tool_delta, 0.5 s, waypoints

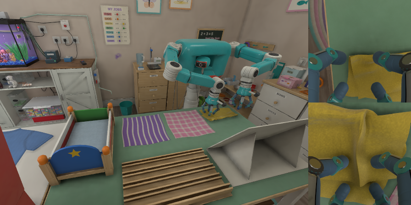R 395 531 808, 0 100 0, -96 0 27, 41, tips 0 -27 123, 27 0 123, 0 27 123, -27 0 123. L 574 456 783, 2 99 -10, -52 -8 -85, 48, tips 0 31 123, 30 0 123, 0 -30 123, -31 0 123. Base. Camera 546, 1 50 87, 100 -3 0

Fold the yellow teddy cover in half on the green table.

R501500503501501502491t500505500i494500500m500495500r503500501 L500500500500500500499t500500500i501500500m500500500r500500500 B500500500
